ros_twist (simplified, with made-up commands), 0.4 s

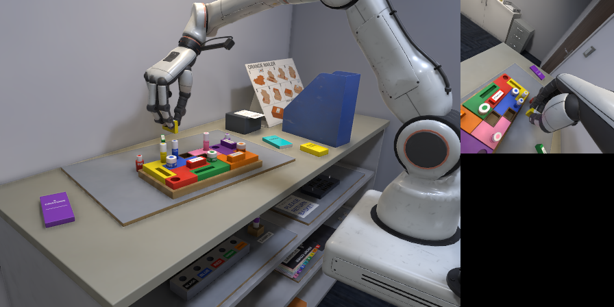R 677 77 888, 0 0 -100, 14 99 0, 6, tips 21 54 177, 33 81 178, 9 81 178, -14 61 80, -31 59 72. Base. Camera 13 748 1158, 53 -76 -36, -81 -58 3

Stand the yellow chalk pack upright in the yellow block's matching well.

twist: {linear: {x: -0.127, y: 0.164, z: 0.034}, angular: {x: 0.03, y: -0.01, z: -0.13}}
gripper: {position: 0.000}
thumb: {thumb_x: 0.000, thumb_y: 0.000, thumb_z: 0.000}
index: {index_x: 0.000, index_y: 0.000, index_z: 0.000}
middle: {middle_x: 0.000, middle_y: 0.000, middle_z: 0.000}
ring: {ring_x: 0.000, ring_y: 0.000, ring_z: 0.000}
little: {little_x: 0.000, little_y: 0.000, little_z: 0.000}
cmd_vel: {linear: {x: 0.000, y: 0.000}, angular: {z: 0.000}}
